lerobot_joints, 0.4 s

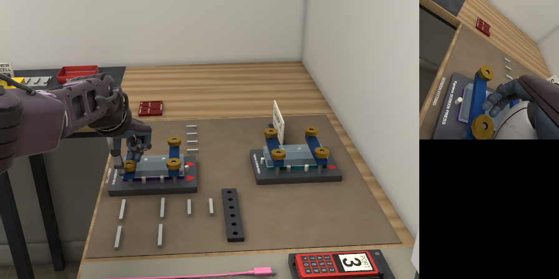R joints 90 79 -110 134 64 -40 18, 373 -190 66, 0 0 -100, 70 71 0, 38, tips 11 14 104, 20 65 106, 6 65 105, -8 34 54, -18 33 47. Torso joints 619. Base. Camera 190 -968 537, 36 80 -48, 91 -42 -2
{"j1.pos": 89.6, "j2.pos": 79.2, "j3.pos": -110.3, "j4.pos": 134.2, "j5.pos": 64.2, "j6.pos": -39.7, "j7.pos": 17.7, "grip.pos": 48, "thumb_x.pos": 11.3, "thumb_y.pos": 14.1, "thumb_z.pos": 104.3, "index_x.pos": 19.9, "index_y.pos": 65.3, "index_z.pos": 105.5, "middle_x.pos": 5.7, "middle_y.pos": 64.6, "middle_z.pos": 105.0, "ring_x.pos": -8.2, "ring_y.pos": 33.6, "ring_z.pos": 53.5, "little_x.pos": -18.1, "little_y.pos": 33.2, "little_z.pos": 47.3, "t1.pos": 619.0, "forward.pos": 0.0, "left.pos": 0.0, "turn_left.pos": 0.0}

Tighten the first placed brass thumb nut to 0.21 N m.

{"j1.pos": 90.8, "j2.pos": 79.2, "j3.pos": -109.7, "j4.pos": 134.3, "j5.pos": 67.5, "j6.pos": -40.5, "j7.pos": 14.8, "grip.pos": 44, "thumb_x.pos": 12.3, "thumb_y.pos": 15.6, "thumb_z.pos": 104.7, "index_x.pos": 19.9, "index_y.pos": 63.2, "index_z.pos": 105.6, "middle_x.pos": 5.7, "middle_y.pos": 63.4, "middle_z.pos": 105.1, "ring_x.pos": -8.2, "ring_y.pos": 33.5, "ring_z.pos": 54.4, "little_x.pos": -17.3, "little_y.pos": 32.6, "little_z.pos": 49.9, "t1.pos": 619.0, "forward.pos": 0.0, "left.pos": 0.1, "turn_left.pos": 0.0}
